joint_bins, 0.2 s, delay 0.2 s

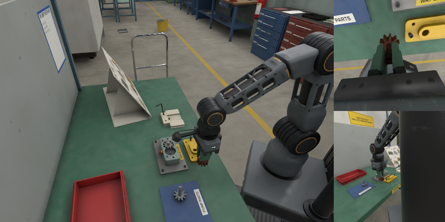R joints -37 2 122 -1 56 -4, 340 209 91, 1 0 -100, 66 -75 1, 13. Torso joints 381. Base. Camera 241 696 633, 36 -72 -59, -90 -44 -1

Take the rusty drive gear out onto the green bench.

128 134 131 128 119 128 0 128 128 128 128
